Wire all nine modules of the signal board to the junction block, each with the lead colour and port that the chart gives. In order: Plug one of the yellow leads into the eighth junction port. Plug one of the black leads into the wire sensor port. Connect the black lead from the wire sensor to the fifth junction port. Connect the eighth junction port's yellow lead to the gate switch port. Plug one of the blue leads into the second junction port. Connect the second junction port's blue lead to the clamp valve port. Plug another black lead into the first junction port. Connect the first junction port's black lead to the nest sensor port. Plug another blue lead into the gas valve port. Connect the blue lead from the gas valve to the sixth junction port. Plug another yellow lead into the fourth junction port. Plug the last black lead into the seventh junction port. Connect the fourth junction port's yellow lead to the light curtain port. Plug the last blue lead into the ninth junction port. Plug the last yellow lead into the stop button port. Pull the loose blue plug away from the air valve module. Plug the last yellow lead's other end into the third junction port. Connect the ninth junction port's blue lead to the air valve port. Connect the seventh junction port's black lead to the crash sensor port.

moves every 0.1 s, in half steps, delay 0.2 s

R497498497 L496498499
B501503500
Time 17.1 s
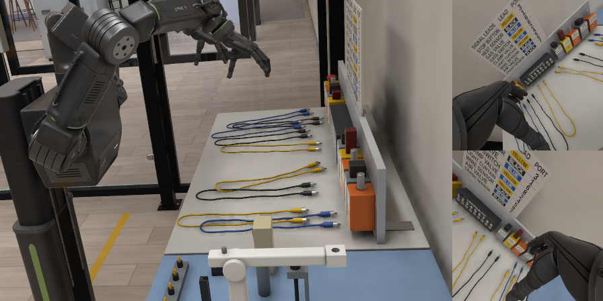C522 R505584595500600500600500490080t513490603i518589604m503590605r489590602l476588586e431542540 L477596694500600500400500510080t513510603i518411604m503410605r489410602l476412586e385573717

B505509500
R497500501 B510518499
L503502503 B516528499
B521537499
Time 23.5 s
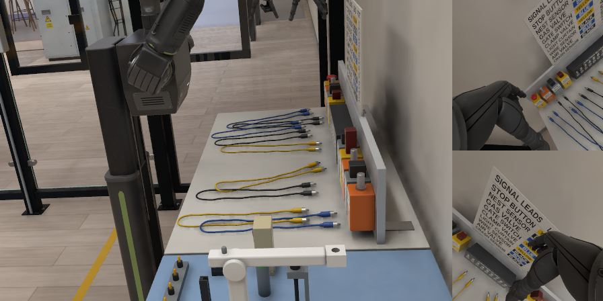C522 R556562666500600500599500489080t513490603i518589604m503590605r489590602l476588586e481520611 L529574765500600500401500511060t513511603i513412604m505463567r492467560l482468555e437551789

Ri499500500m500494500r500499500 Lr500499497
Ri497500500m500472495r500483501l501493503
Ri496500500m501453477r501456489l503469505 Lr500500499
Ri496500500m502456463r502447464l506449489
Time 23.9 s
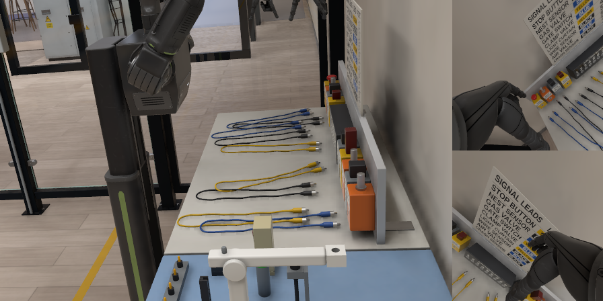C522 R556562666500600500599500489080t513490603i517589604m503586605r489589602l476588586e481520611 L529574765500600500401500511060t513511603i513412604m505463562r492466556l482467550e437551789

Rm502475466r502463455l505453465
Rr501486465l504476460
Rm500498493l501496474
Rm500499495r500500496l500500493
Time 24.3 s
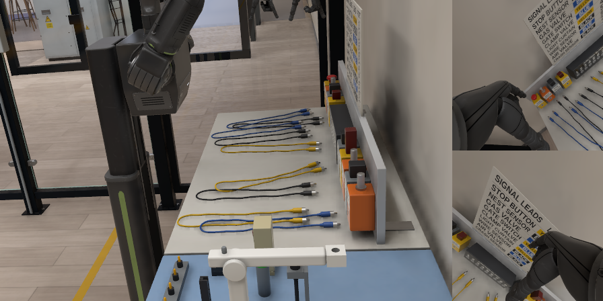C522 R556562666500600500599500489060t513490603i513588604m505538569r491534565l483533567e481520611 L529574765500600500401500511060t513511603i513412604m505463562r492466555l482467550e437551789

R498502498500498500500t500502501i500497501r500500498l500500497 L498500496500502500500t500497501i500503501
R496520500496490496500t500508501i500492501 L499512490504510496500t500492501i500509501
R492544503491480493500t500511501i500488501e510510483 L500528484507520491500t500489501i500512501
R491568505489470489500t500512501i500489500e523520469 L502542480511530487500t500488501i500510500
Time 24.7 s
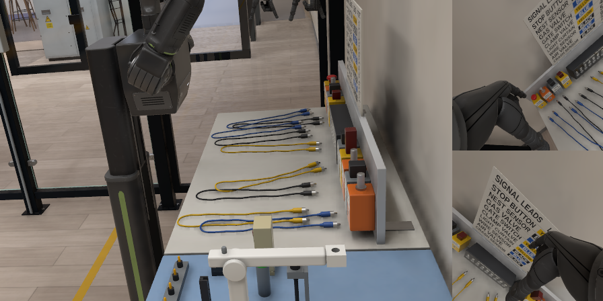C522 R556562666500600500599500489058t513490603i513586605m505536563r491534556l482532551e481520611 L529574765500600500401500512058t513509604i513414605m505463562r492466555l482467550e437551789

R489580507487464487500i500494499e532530460 L503552475512538485500t500489500
R489588507484460486500i500494499e532530464 L505554471512540483500t500489500i500506499
R489590507484458486500t500503498i500490499 L505556469512542483500t500489500i500510500
R487592510484458486500t500507499i500489500e532534476 L505556469512542483500t500490500i500511500
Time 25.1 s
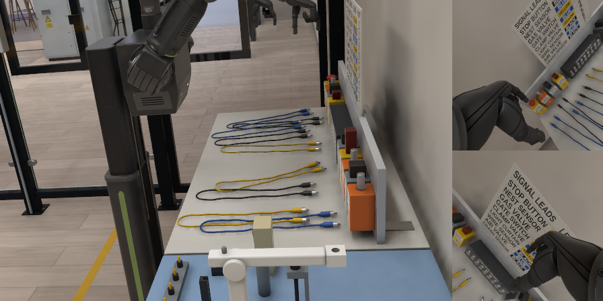C522 R555573667506600493600494506038t513504606i513573606m505536562r491534556l482533550e484523607 L530581762507600505404506528038t513495605i513426606m505463562r492466555l482467550e437555791

R487592510485460488500t500510500i500495500e534536478 L503558472512542483500t500498500i500503500
R487592510485460488500t500511500i500496500e536542482 L505558471512542483500t501487498i501513498m500500498r500500498l500500499
R489592507485458488500t500503500i500495499e540550479 L505558471512542483500t500499500i500503500m499500500r500501500l500500501
R489592507484458486500t500512498i501483496m500500498r500501498l501500499e544556477 L505560473512542483500i500501500m500500501r500500501l500500501
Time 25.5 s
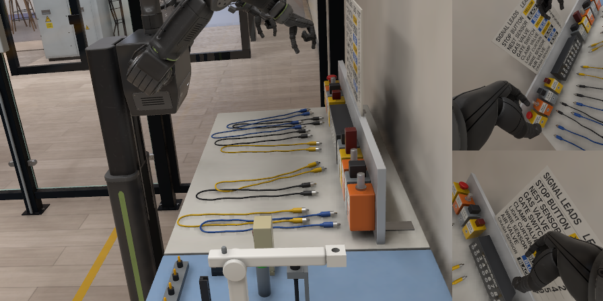C522 R554588668516598486595488529026t513511605i513563605m505536562r491534556l482533550e488528602 L532590758519598509415512551024t513486605i513436606m505463562r492466555l482467550e436561792

R489592507484458486500t500502500i500499500m500501500r500501500l501500500e548566477 L505558473512542483500t499502500i499497500m500500501r500500501
R487592508484458486500t500508499i500496500e544564483 L505558473514542482500
R487592508484460486500t499498501i499508502m500500501r500500501l500500501 L503558473514542482500
R487592508484460486500t500498500 L503558473514542482500
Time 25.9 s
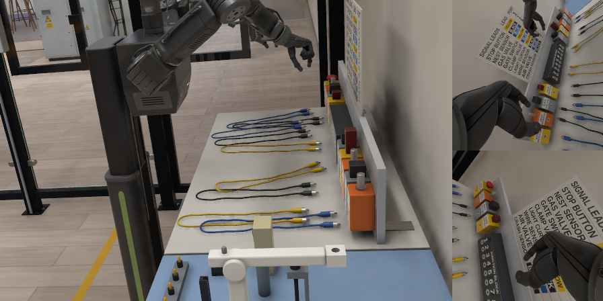C522 R553603670528594482584485552014t513519604i513555604m505537561r491534555l482533549e495536599 L533600754531595509430515570019t513483604i513439605m505463562r492466556l482467550e436564793

R487592508484458486500e537574488 L503558473512542483500
R489592507484458486500i500502500e537580486 L505558473512542483500
R489592505482458486500 L505560473512542483500
R491592505484460486500 L505558473512542483500
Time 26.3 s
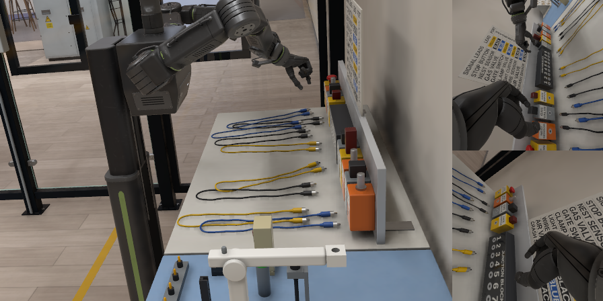C522 R552618671539590481568485571018t513518604i513560605m505536562r492534555l482533550e501546597 L535610750542590508451515586018t513482604i513439605m505463562r492466556l482467550e438568794

R489592505484460486500 L505560473512542483500
R487592508484458486500 L505558475514542482500
R487594508482458486500e519580494 L505558473514542480500
R489594505482458486500e517582494 L505558475514542482500
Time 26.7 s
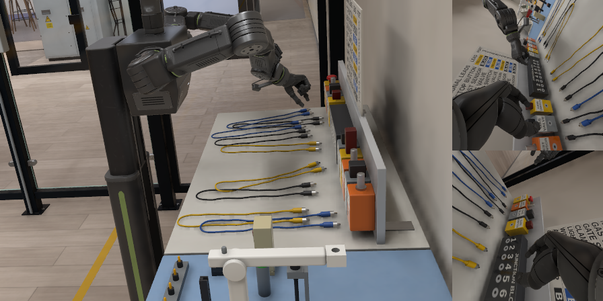C522 R551633672550585483549488586018t513517604i513561605m505536562r492534555l482533550e506558595 L537620745552585502474513596018t513482604i513439605m505463562r492466556l482467550e442572795

R490594503485460488500 L505558475512542483500
R492594503487464489500 L505554475512538485500
R494596503489472491500 L504548479510534485500
R496584502493482493500 L502532486509522489500
